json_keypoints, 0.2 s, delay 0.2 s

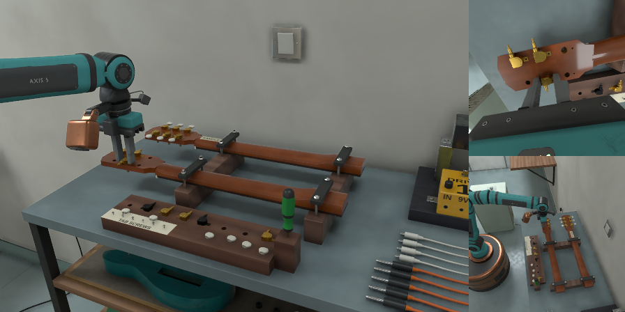R 726 -180 100, -1 0 -100, -5 -100 0, 26. Base. Camera -72 -845 555, 83 37 -42, 39 -92 -4
{"arm": {"points": [726.7, -180.4, 219.7, 726.9, -157.2, 99.8, 724.7, -202.8, 99.7]}, "base": [0.0, 0.0, 0.000]}

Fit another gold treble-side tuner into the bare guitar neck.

{"arm": {"points": [701.2, -232.5, 245.3, 701.4, -209.3, 125.4, 699.2, -254.9, 125.3]}, "base": [-0.2, 0.0, 0.000]}
